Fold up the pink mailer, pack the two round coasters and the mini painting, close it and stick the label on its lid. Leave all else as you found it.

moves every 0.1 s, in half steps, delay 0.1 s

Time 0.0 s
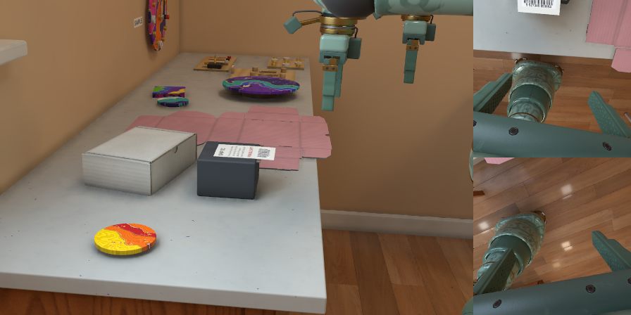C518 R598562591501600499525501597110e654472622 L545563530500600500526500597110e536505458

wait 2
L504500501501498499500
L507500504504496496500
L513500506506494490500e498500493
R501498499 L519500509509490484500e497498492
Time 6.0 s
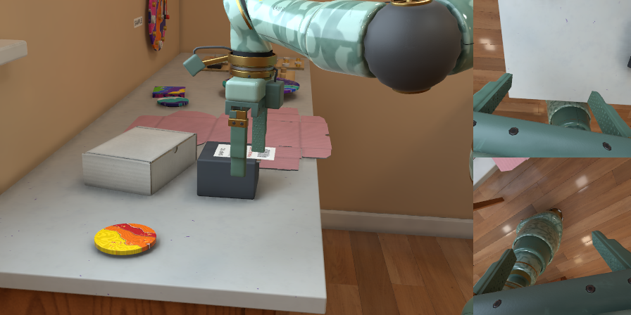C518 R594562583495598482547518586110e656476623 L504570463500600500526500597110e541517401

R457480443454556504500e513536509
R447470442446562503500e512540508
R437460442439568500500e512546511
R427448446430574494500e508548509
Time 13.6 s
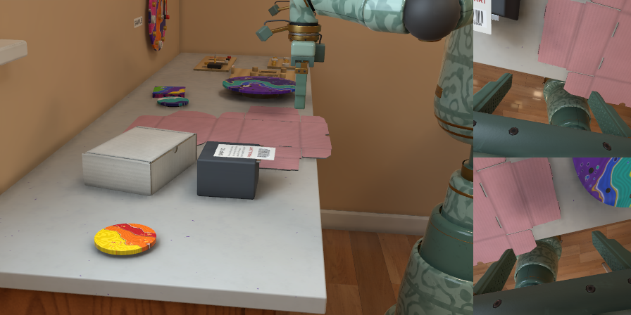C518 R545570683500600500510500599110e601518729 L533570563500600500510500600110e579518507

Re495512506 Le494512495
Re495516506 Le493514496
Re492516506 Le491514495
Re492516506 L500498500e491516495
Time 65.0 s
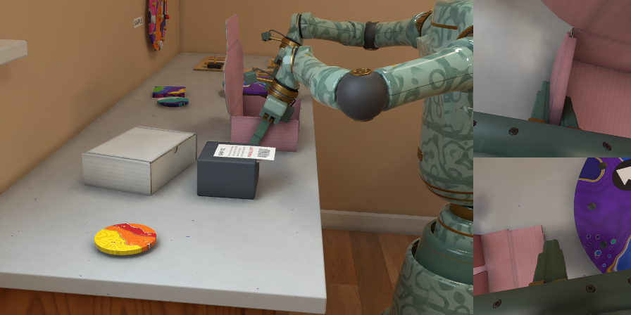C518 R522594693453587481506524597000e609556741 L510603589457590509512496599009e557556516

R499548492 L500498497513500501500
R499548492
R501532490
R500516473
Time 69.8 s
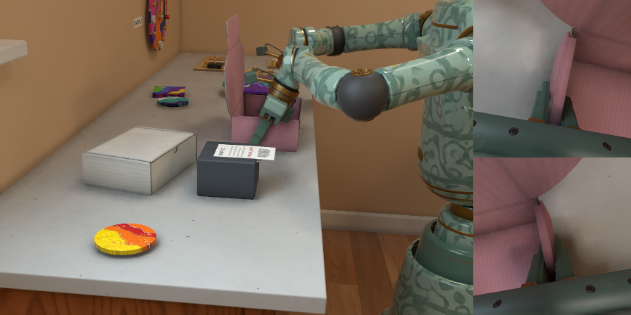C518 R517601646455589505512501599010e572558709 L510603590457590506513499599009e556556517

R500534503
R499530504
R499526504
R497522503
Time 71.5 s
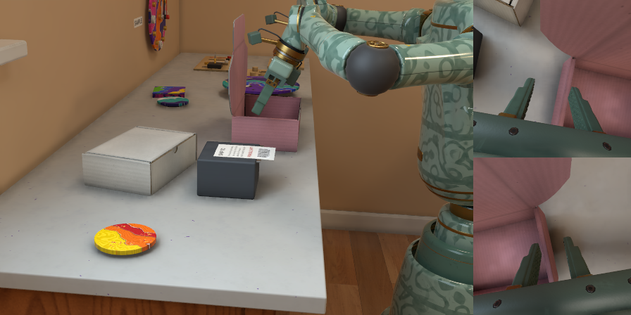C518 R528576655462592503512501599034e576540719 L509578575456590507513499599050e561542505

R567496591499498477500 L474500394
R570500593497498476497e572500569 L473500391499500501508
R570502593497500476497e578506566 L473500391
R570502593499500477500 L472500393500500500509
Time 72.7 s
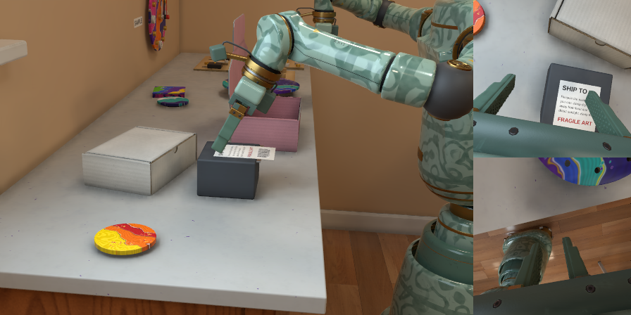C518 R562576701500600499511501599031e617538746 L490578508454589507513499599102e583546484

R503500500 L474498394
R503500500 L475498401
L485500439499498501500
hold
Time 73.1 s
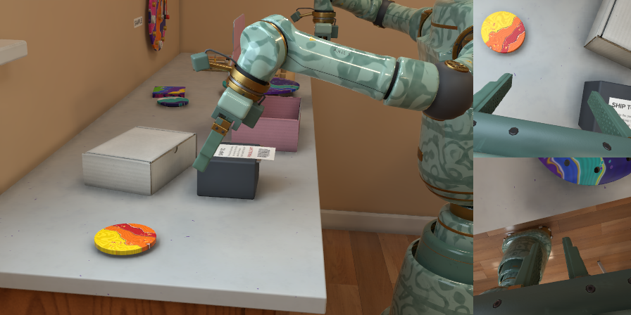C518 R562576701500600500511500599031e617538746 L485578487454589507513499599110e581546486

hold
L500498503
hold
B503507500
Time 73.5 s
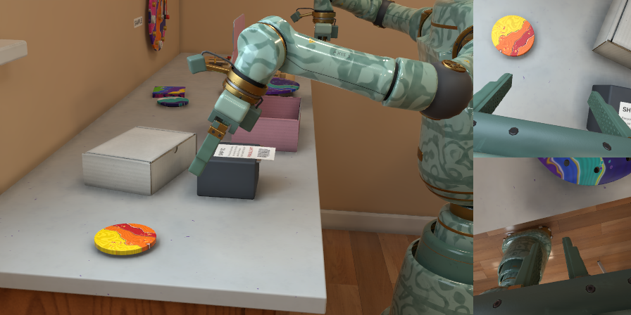C518 R562576701500600499511501599031e617538746 L484578486453588506513500599110e581546486

B509517500
L498502496 B515528500
B518535500
B519538500
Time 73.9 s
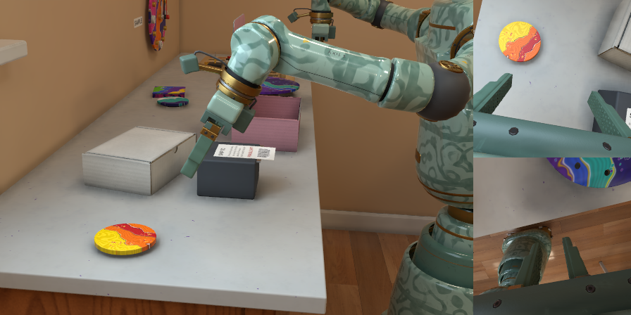C518 R556576691500600499511501599031e611538736 L478578476453588506513500599110e574546476

B518536500
B515529500
B509518500
hold
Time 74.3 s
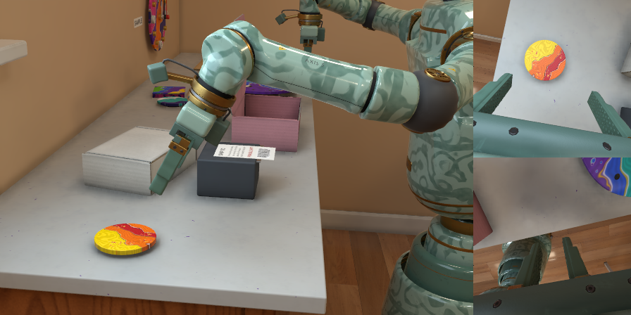C518 R548576679500600500511500599031e603538724 L470579464454588506513500599110e567546464

hold
hold
hold
hold
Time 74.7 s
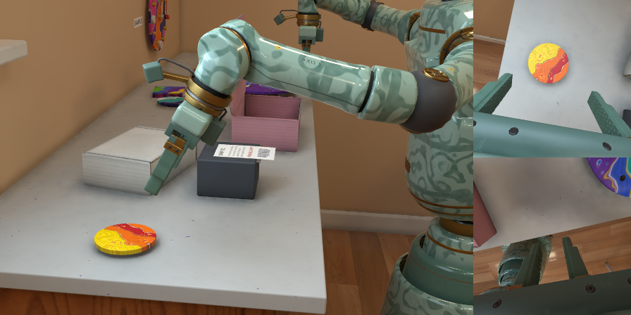C518 R548576679500600499511501599031e603538724 L470578465453588506513500599110e567546464

hold
hold
hold
hold
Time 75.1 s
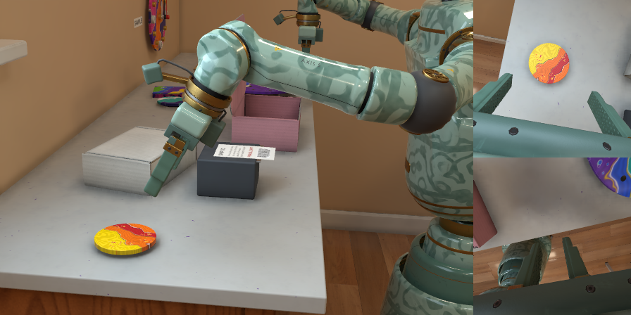C518 R548576679500600499511501599031e603538724 L470578464453588506513500599110e567546464

L481528497
L461558495
L450574496
L454566497
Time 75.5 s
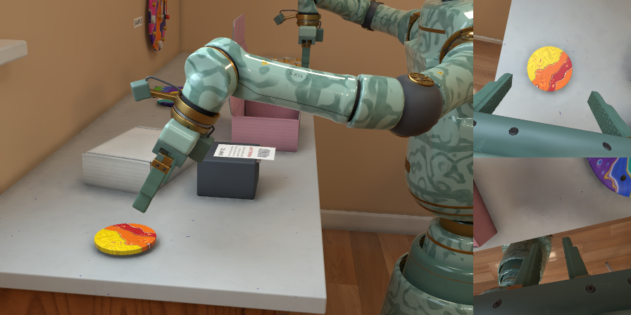C518 R548576679500600500511500599031e603538724 L463588464454588506513500599110e560549469

L473540497
hold
hold
hold
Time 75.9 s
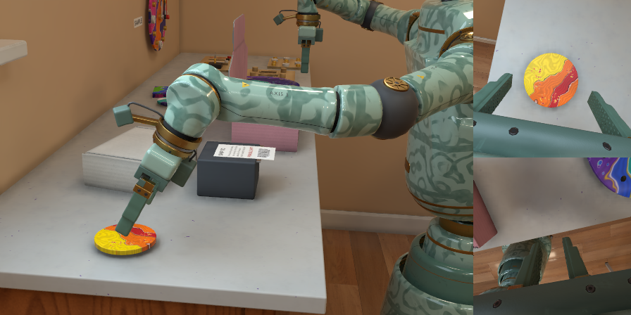C518 R548576679500600500511500599031e603538724 L460593463453588506513500599110e557551473

L487526499
L475550502
L473552503
L480538501
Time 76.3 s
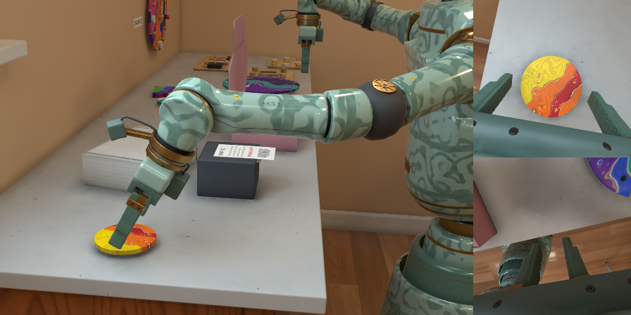C518 R548576679500600500511500599031e603538724 L456601464454588506513500599110e551553479

L492518501
hold
hold
L500500500500500500481
hold
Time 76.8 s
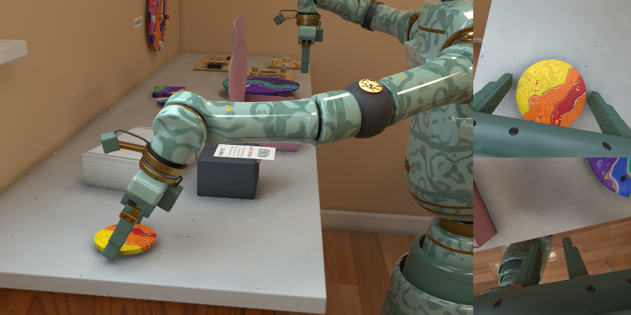C518 R548576679500600500511500599031e603538724 L454604464453588506513500599110e549554482

hold
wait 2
L503498500500500500495
hold
hold
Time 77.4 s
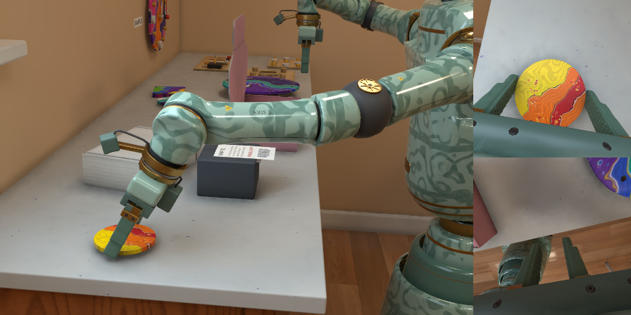C518 R548576679500600499511501599031e603538724 L454604464453588506513500599095e549554482

L500498500
hold
hold
hold
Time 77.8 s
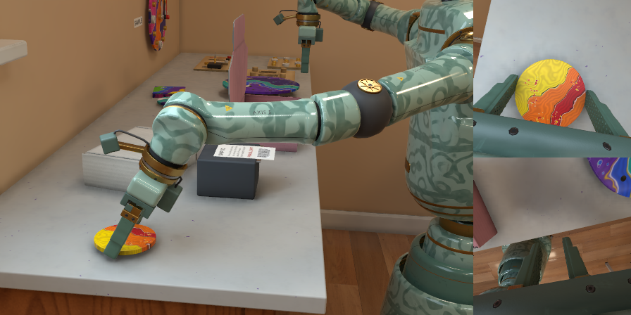C518 R548576679500600499511501599031e603538724 L454604464453588506513500599095e549554482

hold
hold
L500496500
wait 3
L507460504
L515424510
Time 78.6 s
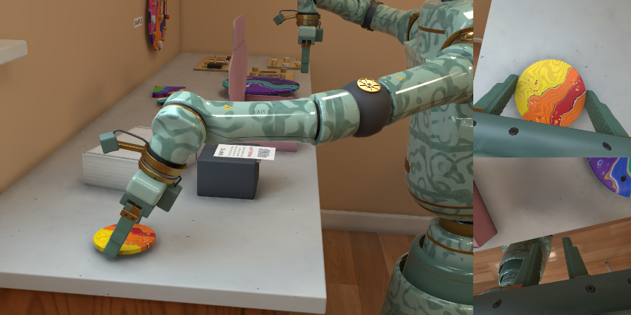C518 R548576679500600500511500599031e603538724 L454603464454588506513500599095e550553481

L525408517
L531412528
L538424544e541476456
L543442560e541480459
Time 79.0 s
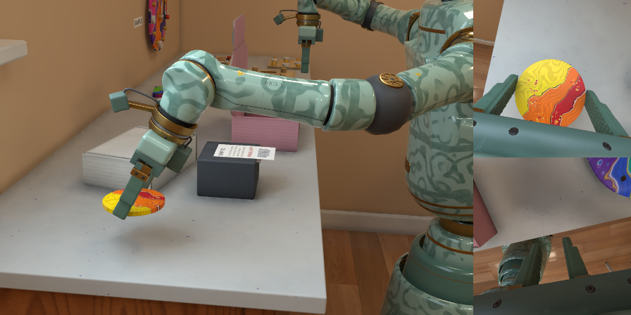C518 R548576679500600499511501599031e603538724 L459585469453588506512500599095e558548471

L547464579
L551482593501500499500
L553494600
L552496602
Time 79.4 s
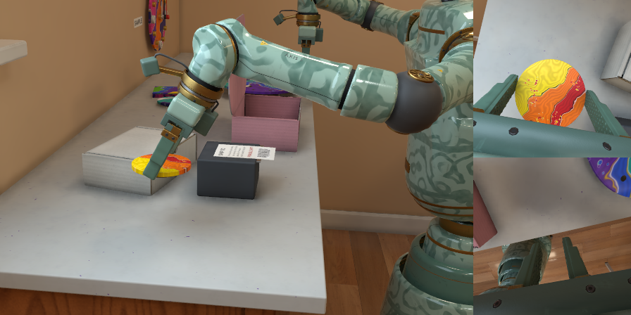C518 R548576679500600500511500599031e603539724 L470578486453588505512501599095e565547465

L553496603
L552498604500500500500
L552496604
L552496604
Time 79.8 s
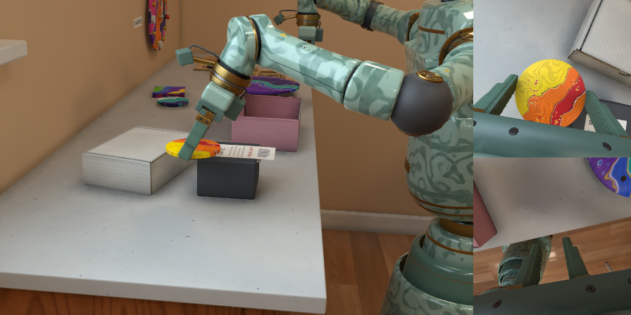C518 R548576679500600500511500599031e603539724 L483578510453588505512501599095e565547465

L552498604
L552498604
L552496604
L552496604
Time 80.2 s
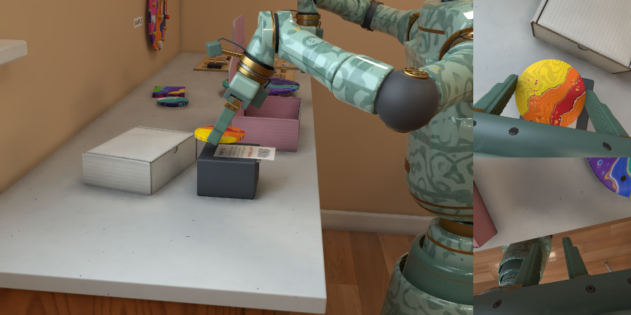C518 R548576679500600500511500599031e603539724 L493578529453588505512501599095e559546470

L550496603501500501500
L550498603
L547498603
L540496605
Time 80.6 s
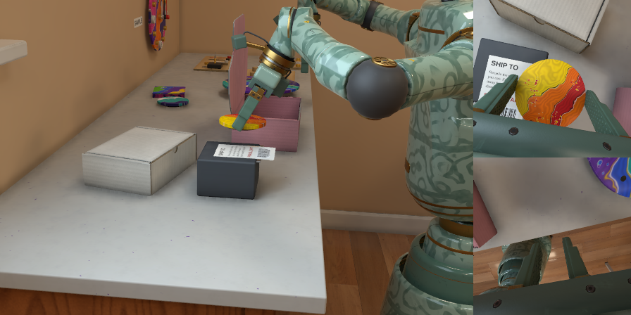C518 R548576679500600500511500599031e603539724 L504578551453588505512500599095e548542482

L532498609
L527498609
L521500609
L518500612
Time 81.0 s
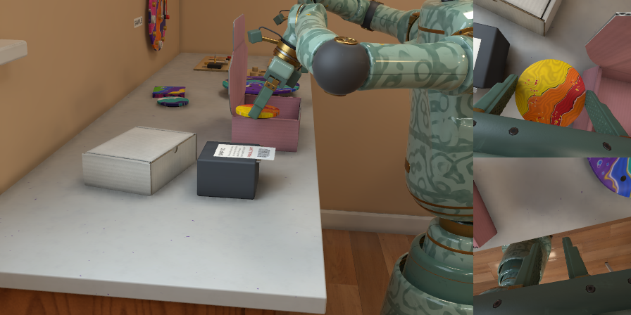C518 R548576679500600500511500599031e603538724 L511578574453588505512501599095e538537502

L517498611
L517500611
L515502607
L515508601e496506598
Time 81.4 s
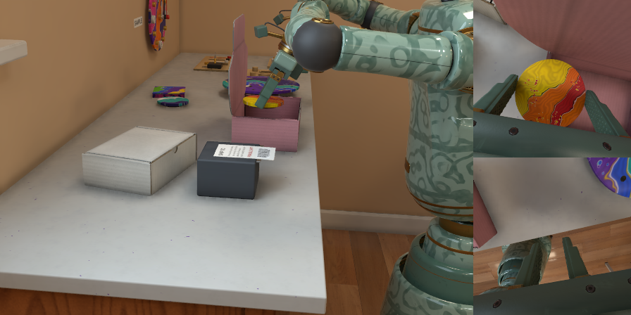C518 R548576679500600500511500599031e603538724 L515578601454589505512501599095e534533526

L511512593e501516592
L509514583
L506510551
hold
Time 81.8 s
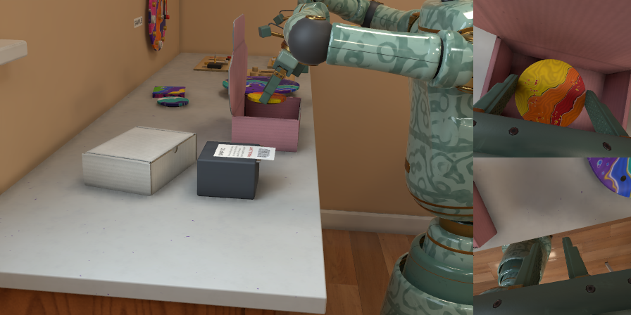C518 R548576679500600500511500599031e603539724 L518581617454589505512501599095e535535543

hold
hold
L500498500
hold
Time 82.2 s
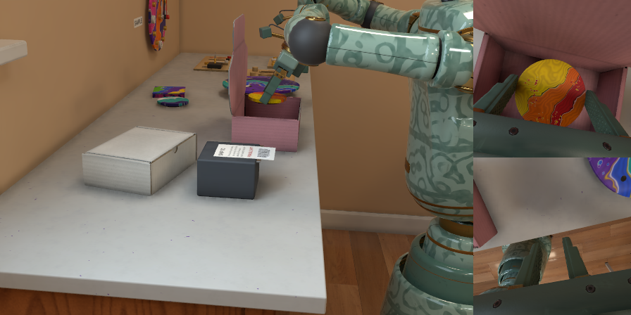C518 R548576679500600499511501599031e603539724 L517581618454588506512500599095e535535542

L506518500
L511554499
L511580499500502500500
L506586500
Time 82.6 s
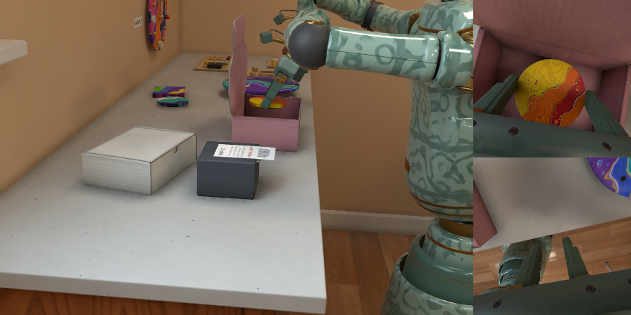C518 R548576679500600499511501599031e603539724 L519589618454588505512500599095e535542543

L503570500
L503544500
L503522500
L501510499
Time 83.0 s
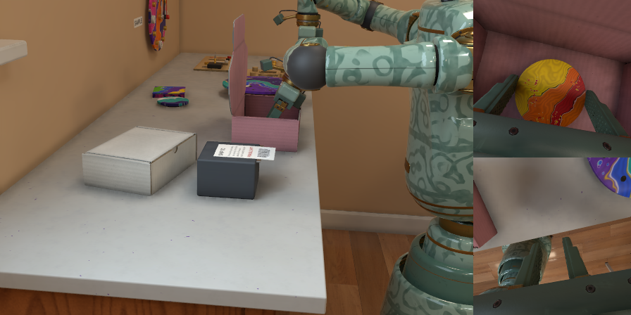C518 R548576679500600499511501599031e603539724 L519602618454588506513500599095e535549543

L501506499
hold
hold
R467502532500514500515 L501500499499500501515
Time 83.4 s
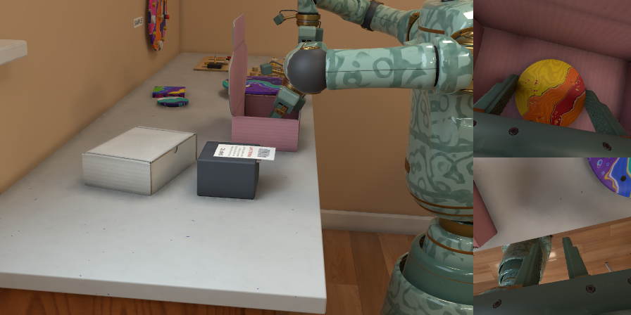C518 R548576679500600499511501599031e603539724 L519603618454588506513500599095e535550542

R435504565500530500532 L501492499
R420506579500536500500 L501458501e499478499
R420506579501536501515 L504420498
R421506577501534501500 L505408486
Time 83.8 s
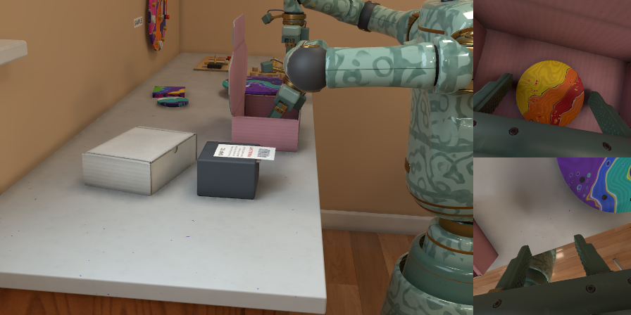C518 R533577694500600499534501594078e598539722 L519595618453588506513500599110e535544542

R421506577501534501517 L501420472501500499489
R420506579501536501500 L500440452499500492500
R418504577501536501515 L499458432498498485488
R418504577503536503500 L499476414497498482500e499488419
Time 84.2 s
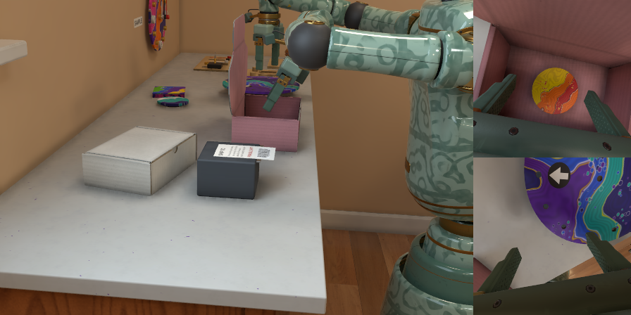C518 R516579711501600499557501582110e586540717 L519581608458591505513500599087e534534533

R425504573503532503500 L500488401497498482489e503500406
R453504544501520501500 L498494394499498480500e510502402
R484500515 L496494393497498479488e515502401
R499496501503502503500 L499492392496498480500e521502407
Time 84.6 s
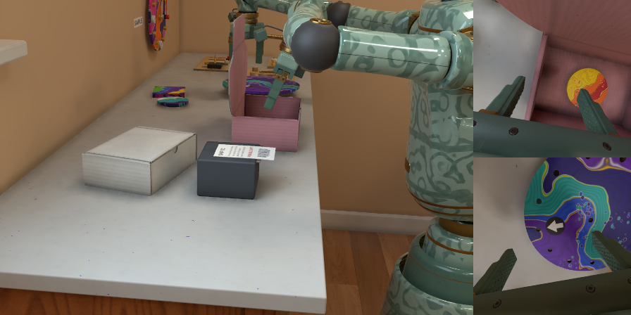C518 R505580721501600499569500573110e575539710 L518579589469595504512499599064e535535512

L499492395496498480489
L499492395497498479500
L498494394497498482489
L499494392497498482500
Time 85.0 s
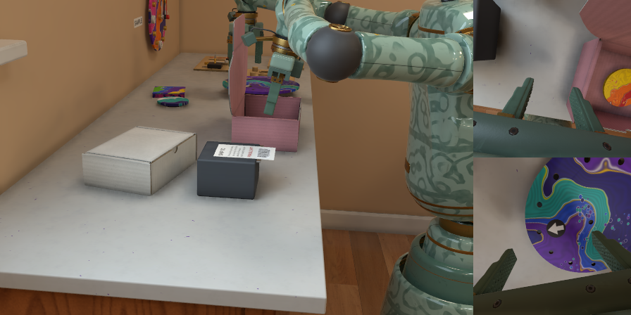C518 R505580721500600500569500572110e576539710 L517578567483598502511500599042e542535493

L499494392496500480488e542504431
L498494394497500479500e544508435
L497494401497498482500
L500496436498498487500
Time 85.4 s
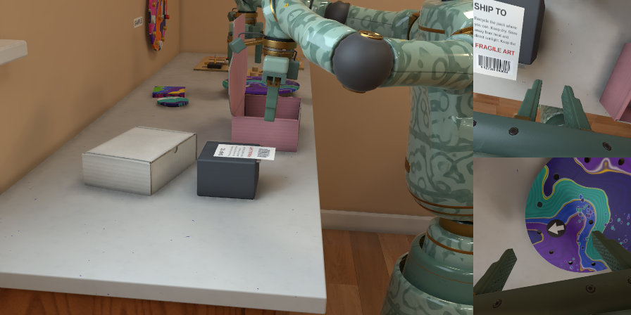C518 R505580721500600500569500572110e576539710 L516576545496600501511499599030e551535479

R501498501 L501498477
hold
L500500500
hold
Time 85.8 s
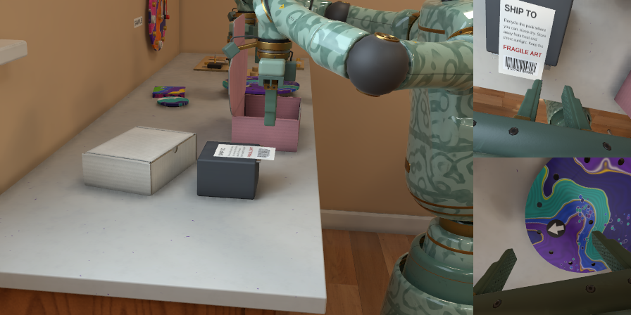C518 R505580721500600500569500572110e576539710 L516576540500600500510500599030e552535478

hold
hold
L501500499
hold
hold
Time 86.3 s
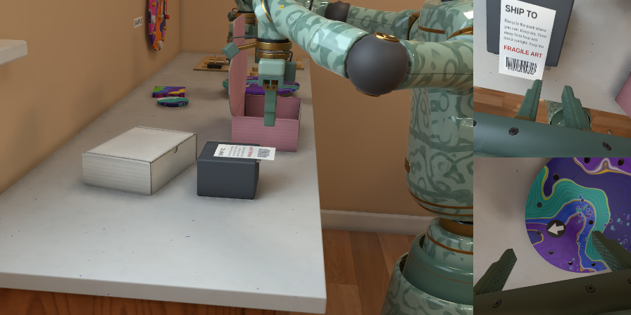C518 R505580721500600500569500572110e576539710 L516576539500600500510500599030e552535478

hold
B500498502
B498493508
L501500501 B497485517
B496477526
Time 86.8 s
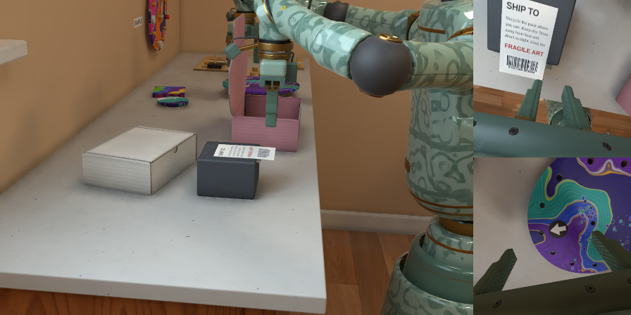C518 R503580720500600500567500574110e574539711 L518576539500600500508500600030e556535478

B494470534
B493463541
B493457548
B492452553
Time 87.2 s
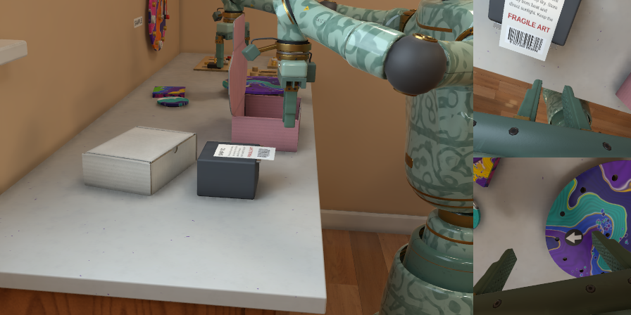C518 R492580718500600500558500582110e563539717 L529576540500600500496500600030e573535484

B491449557
B491446560
B492445562
B492445562
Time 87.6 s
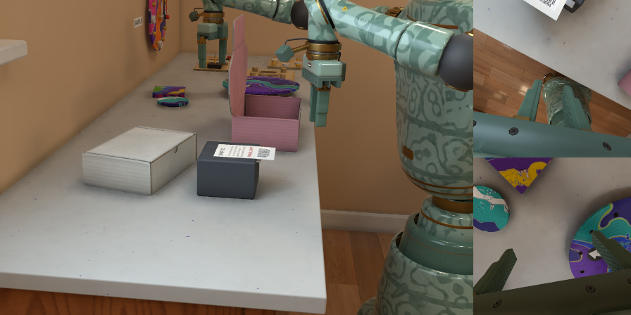C518 R476580712500600500542500591110e546539724 L544576543500600500478500598030e597535496

B491446561
B491448559
B492451555
B493456549
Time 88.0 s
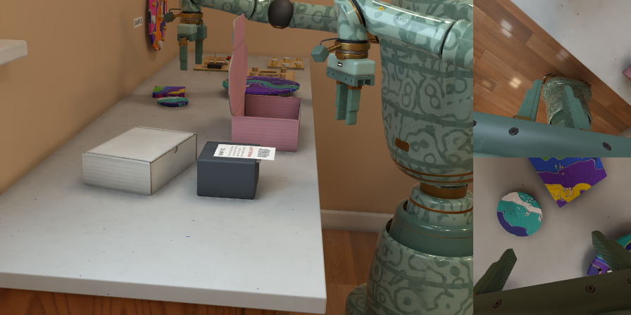C518 R461580703500600500526500597110e528539727 L558576549500600500461500592030e619535511

B493462542
B494468536
B495475528
B497483519
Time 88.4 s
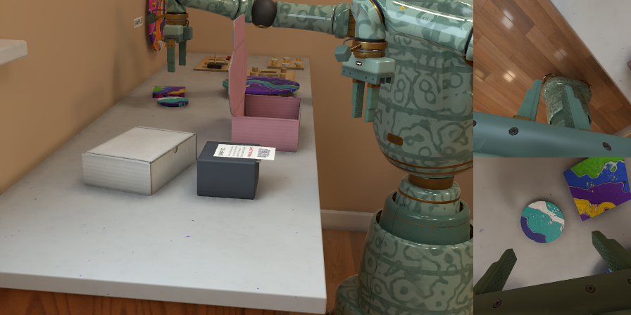C518 R453580696500600500515500599110e517539727 L566576553500600500451500587030e631535523

B498491510
hold
hold
hold
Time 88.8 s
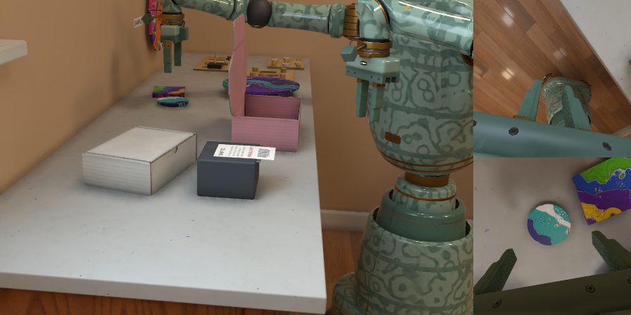C518 R452580695500600500513500599110e515539727 L568576554500600500450500586030e633535525

hold
hold
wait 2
R501526501
R501552501
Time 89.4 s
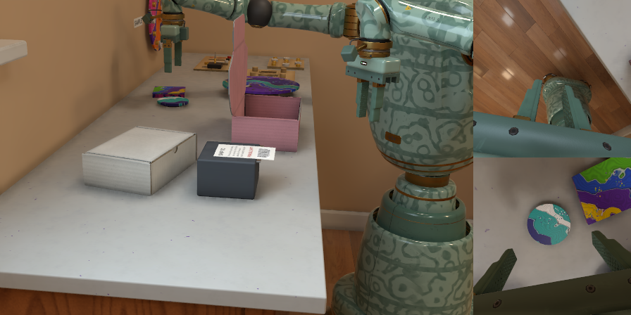C518 R452582695500600500513500599110e515540728 L568576554500600500450500586030e633535525

R500564500
R501558499
R503536500
hold
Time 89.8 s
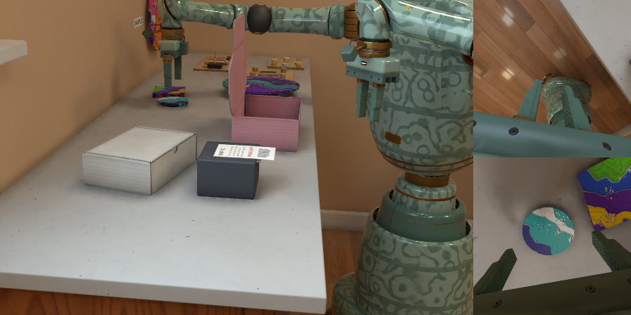C518 R452593695500600500513500599110e516545729 L567576554500600500450500586030e633535525

hold
hold
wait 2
R498530493
R498558487
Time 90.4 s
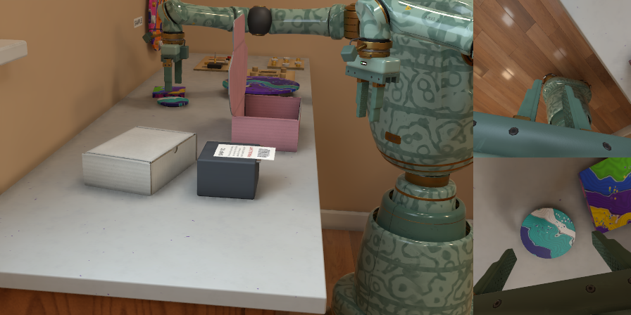C518 R452594695500600500513500599110e516546728 L568576554500600500450500586030e633535525

R498560490
R500542497501502501500
R501520501
R501506501
